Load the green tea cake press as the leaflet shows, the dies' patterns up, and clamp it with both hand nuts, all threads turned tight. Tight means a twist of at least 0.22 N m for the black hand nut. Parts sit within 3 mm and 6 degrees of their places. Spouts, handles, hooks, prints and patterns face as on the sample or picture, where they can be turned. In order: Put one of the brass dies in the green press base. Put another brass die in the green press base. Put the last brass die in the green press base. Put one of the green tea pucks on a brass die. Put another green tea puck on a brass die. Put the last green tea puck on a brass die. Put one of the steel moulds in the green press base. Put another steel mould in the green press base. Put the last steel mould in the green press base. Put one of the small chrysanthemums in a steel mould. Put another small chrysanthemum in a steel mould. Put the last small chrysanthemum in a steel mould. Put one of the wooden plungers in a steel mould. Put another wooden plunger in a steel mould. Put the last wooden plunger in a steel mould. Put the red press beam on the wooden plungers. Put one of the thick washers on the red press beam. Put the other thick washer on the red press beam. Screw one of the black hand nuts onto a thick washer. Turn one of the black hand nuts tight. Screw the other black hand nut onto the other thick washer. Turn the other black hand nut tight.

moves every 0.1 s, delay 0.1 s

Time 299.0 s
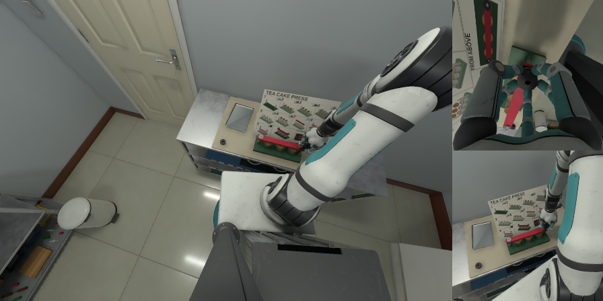C566 R608690343500600500418500443037t500472647i525491647m516522647r486521648l476492647e575540303

R500500500500547500500t500510496i486505494m492489495r507489494l510503495
R500499499500553500500t500514494i481507491m489485492r510484491l516504491
R500499499500553500500t500515493i478508488m487482489r512481488l519506489
R499499500500553500500t500516492i477509487m487481488r513480487l521506488
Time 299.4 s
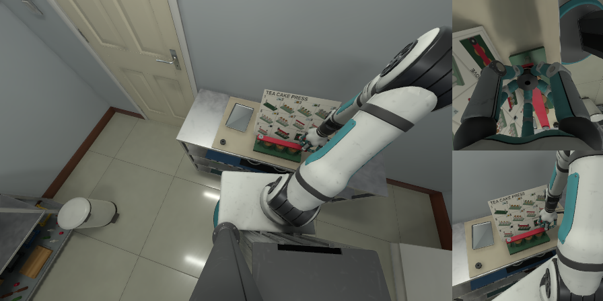C566 R608690343500600500401500513033t500475646i523492647m514520646r487520647l477493646e575540303

R499499500500554500500t500516492m487481488
R500499500500554500500i477509486
R500499500500554500500
R499499500500554500500
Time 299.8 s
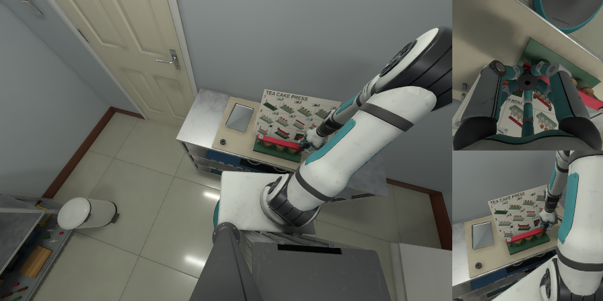C566 R608690343500600500440500580032t500474647i522491647m514519646r487520646l477493646e575540303

R499499500501554500500
R500499500501554500500
R500499500500553500500
R500499500500553500500
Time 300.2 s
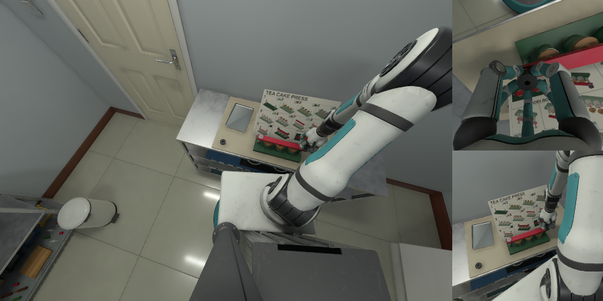C566 R608690343500600500505500600032t500474647i522491647m514519646r487520646l477493646e575540304

R500499500501554500500
R500499500501554500500
R500499500500554500500r512480487
R500499500500554500500
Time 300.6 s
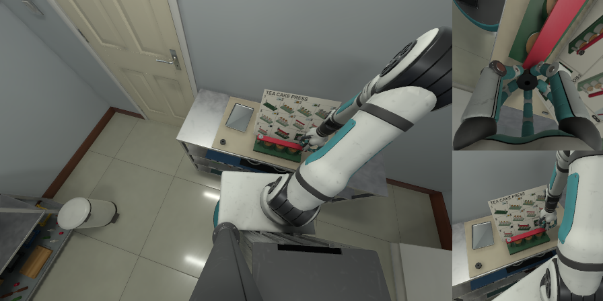C566 R608690343500600500581500558032t500474647i522491647m514519646r487520646l477493646e575540304

R500499500501554500500
R500499500501554500500
R500499500500554500500
R500499500500553500500
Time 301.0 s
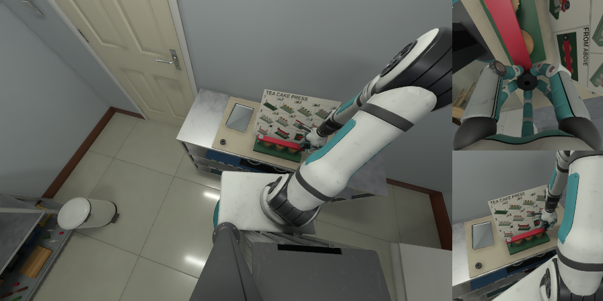C566 R608691343500600500598500482032t500474646i522492646m513519646r487520646l477493646e575540304

R500499500500553500500
R500499500501554500500
R500499500501554499500
R500499500500554499500
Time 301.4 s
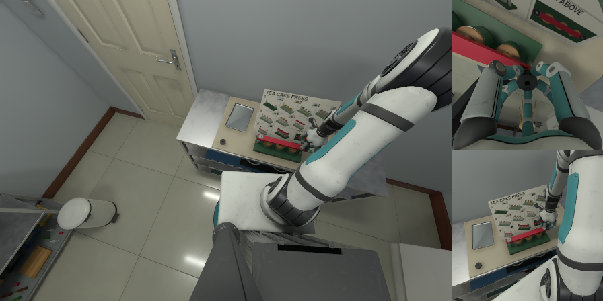C566 R608691343500600500557500418032t500475646i522492646m513519646r487520646l477493646e575540304

R500499500500554500500i478510487m488481488r511479488
R500499500500554500500
R500499500500554500500
R500499500500550500500t500513494i483507491m491485491r509484491l516505492
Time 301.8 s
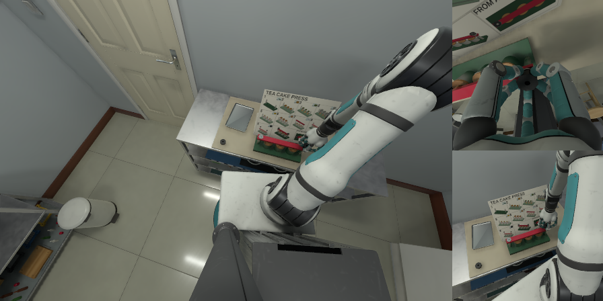C566 R608691343500600500490500400032t500475646i522492646m513519646r486520647l477493646e575540304

R500499500501531500500t500504498i494502497m497495497r503494497l506502497
Rt500499500i500499500m501500500r499500500l499500500
R500499500500500500500
R500499500500494500500i499500500m499499500r500499500
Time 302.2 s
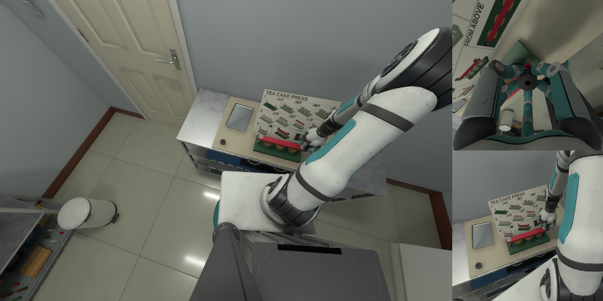C566 R608690343500600500455500411036t500473647i524491647m515521647r486522647l475493646e575540303

R500499500500477499500i500500499m499499500r500499500
R500499500500458499500t500498499i502500499m501500499r499501499l498499499
R499500500500448500500t500495500i504499499m503502499r498503499l496498500
R500500500500446500500t500496500i504498500m504502499r498504499
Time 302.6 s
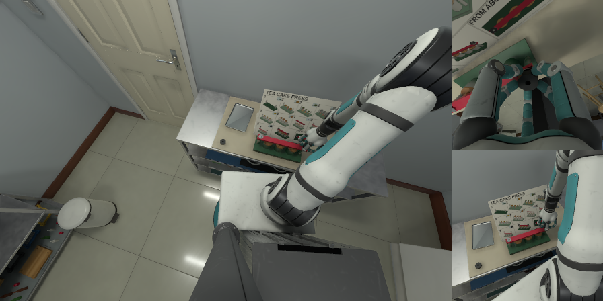C566 R608690344500600500506500400040t500471646i525491646m515524647r484522647l474492646e575540304

R500499499500446500500t500498500i502499500m503501499r498502500l497499500
R500499498500447500500i502499500m502501500r498502500
R500499498500447500500r499501500
R500500499500447500500i502500500
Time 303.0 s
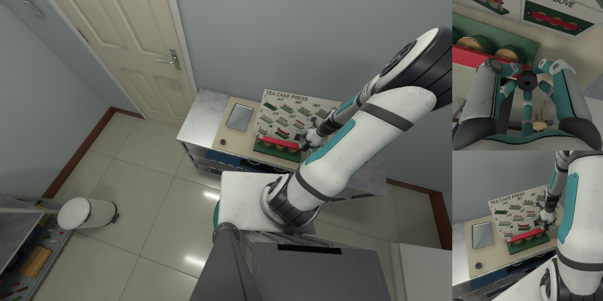C566 R608690343500600500568500427045t500469646i528490646m518525646r482525646l471491646e575540303

R499500499500446500500
R499499499500446500500
R500499499500447500500
R500499499500447500500
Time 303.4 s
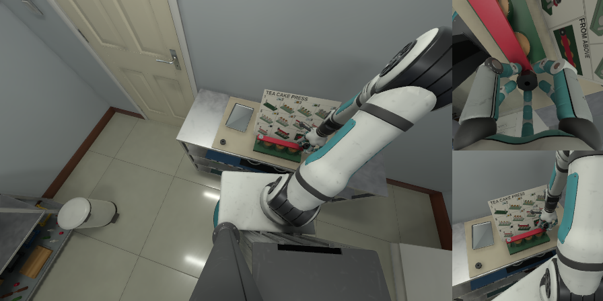C566 R608690343500600500600500498046t500469646i529490646m518525646r482525647l471491646e575540303

R500499499500447500500
R500499499500446500500
R500499499500446500500
R500499499500447500500
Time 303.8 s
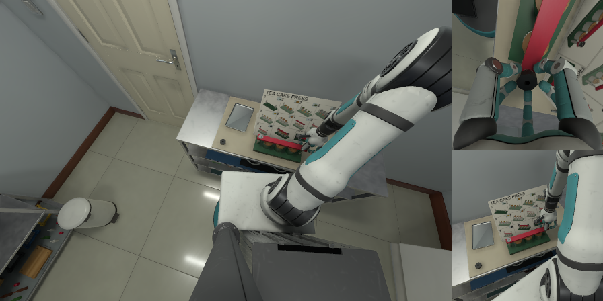C566 R608690343500600500564500577046t500469646i529490646m518525646r482526647l471491646e575540303

R500499499500447500500
R500500499500446500500
R499500499500446500500
R499499499500447500500
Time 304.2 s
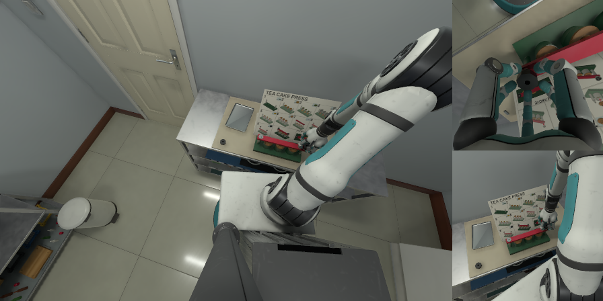C566 R608691343500600500500500600046t500469646i529490646m518525646r482526647l471491646e575540303

R500499499500447499500
R500499499500447499500
R500499499500446500500
R500499499500446500500
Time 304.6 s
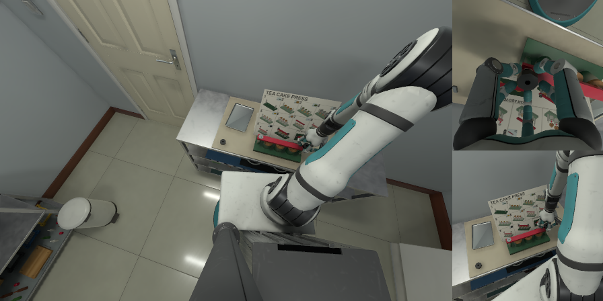C566 R608691343500600500429500571046t500469646i530490646m518525646r482526647l471491646e575540303

R500499499500447500500
R499499499500447500500
R499499499500447500500
R500500499500446500500
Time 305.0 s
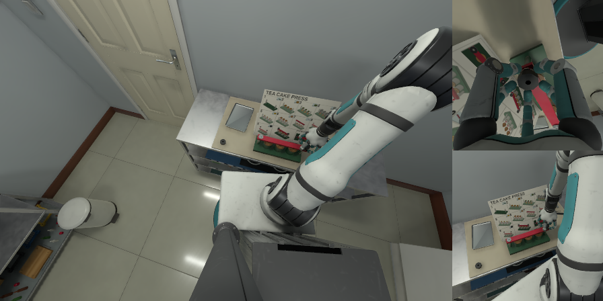C566 R608690343500600500401500489046t500469646i530490646m518525646r482526647l471491646e575540303

R500500499500447500500t500499500l499499500
R500499499500461500500t500503500i497501500m499498500r502497500l502500500
Ri496502500m498497500r503496500l503501500
Rt500504500
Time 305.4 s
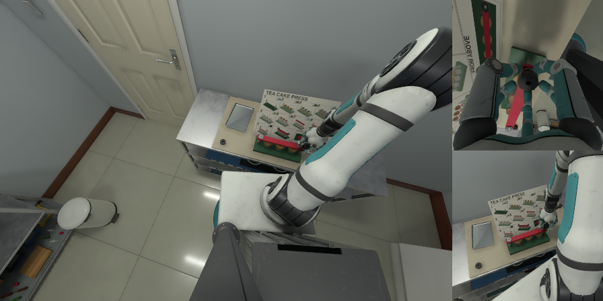C566 R608690343500600500421500439044t500470646i528490646m518524646r483524647l471491646e575540304

R500499499501500500500t500504501i496502500m498497501r503496500l503501501
Ri496501500m498497500r503496500l503501500
Rt500504500i496501500m500501500r503496500l504501500
Rt500500499i500499500r500500499l505501500
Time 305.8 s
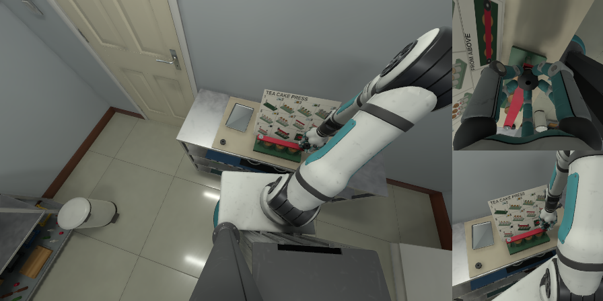C566 R608690343500600500421500439037t500474647i525492647m516522647r485521647l475492646e575540303

R500500499500514500500t500500499l504501500
R500500499500535500500t500502499i497501499m499498499r502497498l501500499
R500500499500549500500t500509497i488505495m494491496r507488495l508503496
R499500499500553500500t500514494i481507491m489485492r511482491l515505491
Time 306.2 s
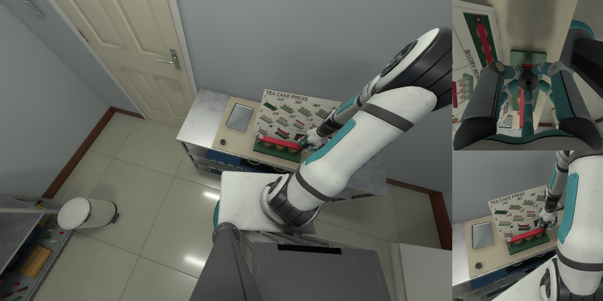C566 R608690343500600500405500468037t500474647i525491647m516523646r486522647l477493647e575540303

R499499499500554500500t500518492i477509487m487481489r514478487l521506488
R499499499500554500500m488483489
R499499500500554500500r513480488l519506489
R499499500500554500500
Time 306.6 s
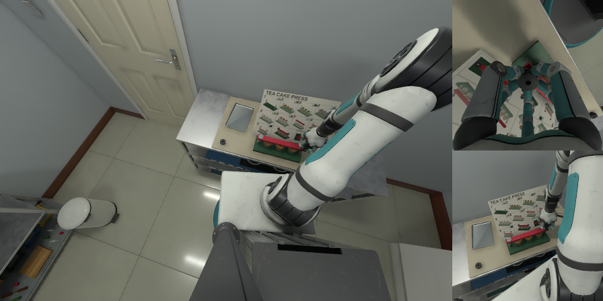C566 R608691343500600500411500546033t500475647i523492646m514520646r487520646l479493646e575540303

R499499500500554501500t500517491m489483490r512480488l519507489
R499499500500553501500
R499499500500553500500
R499499500500554500500
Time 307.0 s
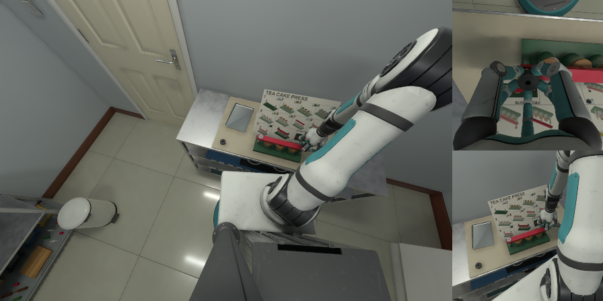C566 R608691343500600500470500595033t500475647i523492646m514520646r486520646l479492646e575540304

R499499500501554500500
R499499501501554500500
R499499501500554500500
R499499501500554500500
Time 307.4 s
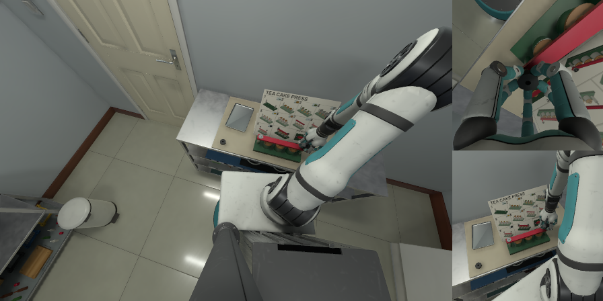C566 R608691343500600500556500583033t500475647i523492646m514520646r486520646l479492646e575540304

R500499501501554500500
R500499501501554500500i479510488m491482490
R500499501500553500500
R500499501500553500500
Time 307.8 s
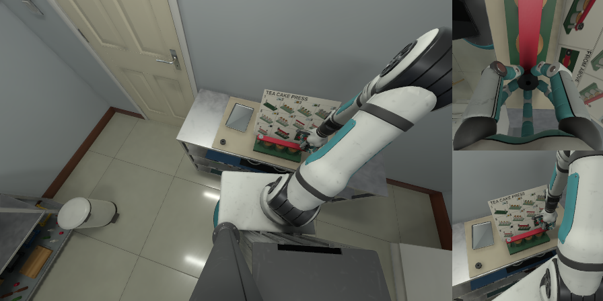C566 R608691343500600500596500527033t500476647i523492646m514521646r486520647l479493646e576540304

R500499501501554500500
R500499501501554500500
R501499501500554500500
R501499501500554500500
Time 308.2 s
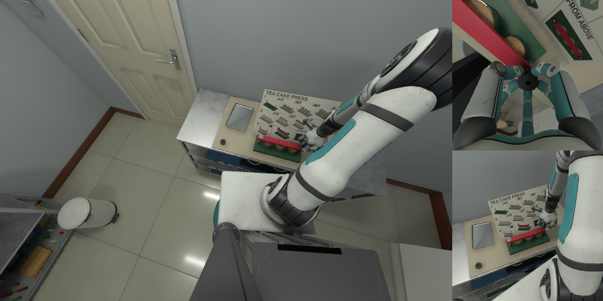C566 R608691343499600500587500451033t500476646i523492646m514521646r486520647l479493646e576540304

R501499501500554499500
R501499500500554499500
R501499500501553500500
R501499500501553500500
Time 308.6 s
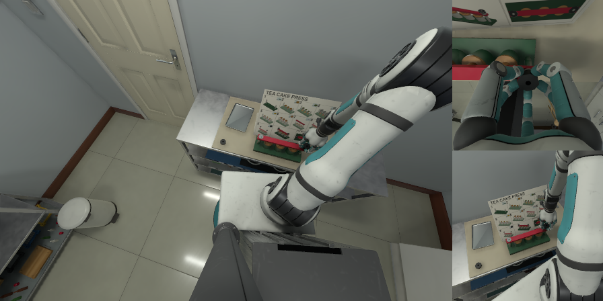C566 R608691343500600500525500403033t500476646i523492646m514521646r486520647l479493646e576540304

R501499500500554500500
R501499500500547500500t500511495i485506493m494487494r508486493l513504494
R500499499500527500500t500503499i496501499m499497499r502496499l503501499
R500499499500508499500t500499500i501500500m500501500r499500500l499500500
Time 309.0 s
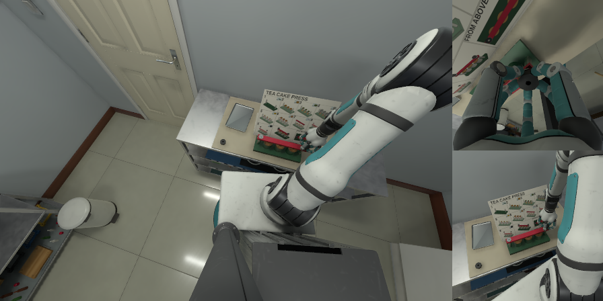C566 R608691343499600500457500410034t500476647i523492647m514521646r486520647l478493646e576540304

R500500499500499499500
R500500499500492500500t500499499i501500499m500500499r500500499l500500499
R500500499500473500500m501500499r500500499l499500499
R500499499500455500500t500497500i503499500m503502500r498503500l497499500
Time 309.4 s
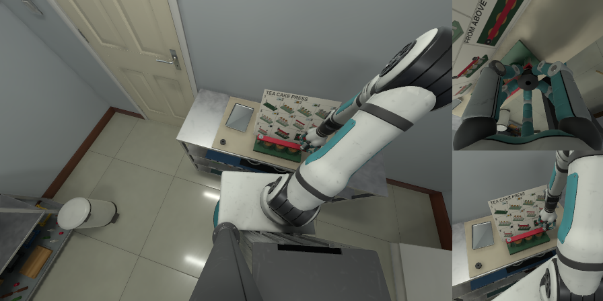C566 R608691343500600500471500404038t500473646i525492646m515523646r485521647l476492646e575540304

R500499499500447500500t500496500i505498500m505503500r497505499l494499500
R500499499500446500500i504499500m504503500r497504500l494499500
R500500499500447500500t500498500m502502500
R500499499500447500500m500500501r499500500l498500500
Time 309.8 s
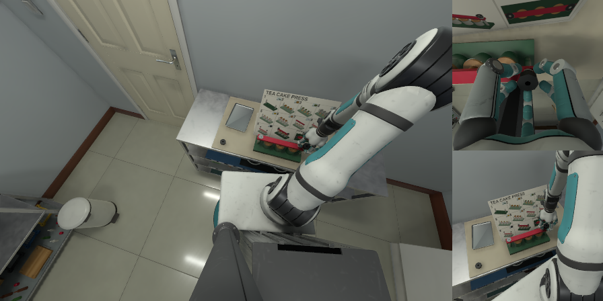C566 R608691343500600500547500412047t500470646i529491646m519526646r482525646l470490646e575540304

R500499499500446500500
R500499499500446500500
R500499499500447500500l501500501
R500499499500447501500
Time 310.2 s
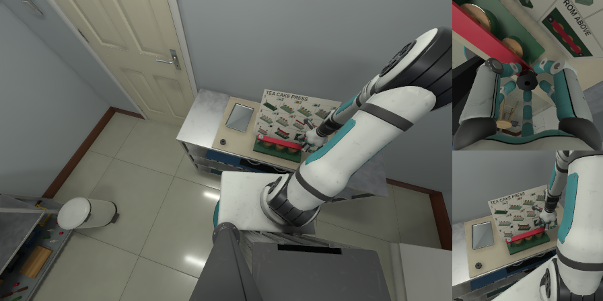C566 R608691343500600500593500463046t500469646i530491647m519526647r481525646l470491646e575540304

R500499499500447501500
R500500499500447500500
R499500499500446500500
R499499499500446500500
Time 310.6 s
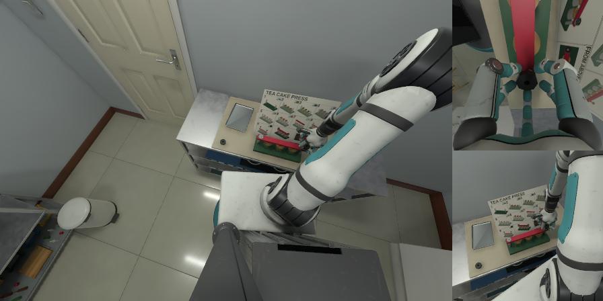C566 R608691343500600500592500540046t500469646i530491647m519525647r481525646l471491647e575540304

R500499499500447500500
R500499499500447500500
R500499499500446500500
R500499499500446500500
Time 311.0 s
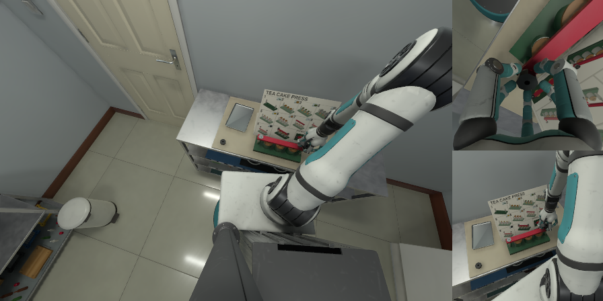C566 R608691343500600500536500593046t500469646i530491647m519525647r481525646l471491647e575540304

R500499499500447500500
R499500499500447500500
R499500499500447500500
R500499499500446500500
